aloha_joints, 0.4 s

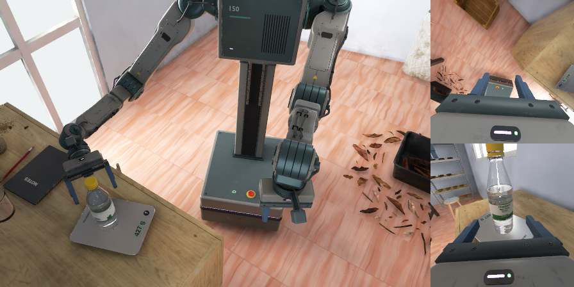R joints 23 36 77 -85 55 -62, 727 -414 103, 74 62 -26, 64 -77 0, 105. L joints 78 -10 36 -2 -115 -162, 806 119 252, 0 0 -100, 16 -99 0, 58. Torso joints 730. Camera 1256 47 982, -66 -12 -74, -18 98 0
[1.370, -0.168, 0.637, -0.034, -2.004, -2.833, 0.52, 0.409, 0.634, 1.349, -1.489, 0.957, -1.075, 0.96, 0.730]

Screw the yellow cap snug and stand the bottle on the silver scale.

[1.372, -0.167, 0.630, -0.033, -1.999, -2.834, 0.52, 0.311, 0.766, 1.430, -1.346, 0.920, -1.077, 0.96, 0.730]
